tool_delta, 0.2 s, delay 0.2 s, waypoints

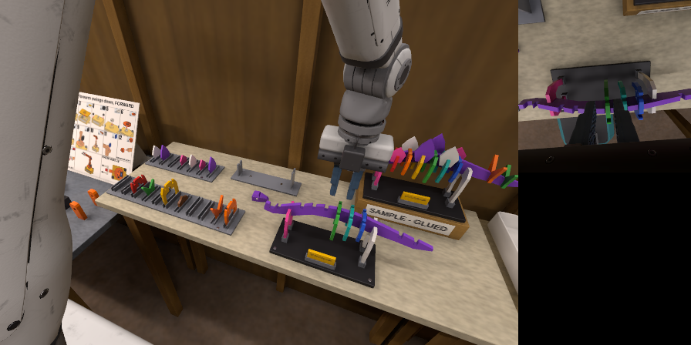R 163 315 356, 0 100 -1, 93 0 -37, 20. Base. Camera 471, 0 61 79, 100 -1 0

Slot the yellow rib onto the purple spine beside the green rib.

R500472481501500500502 B500500500
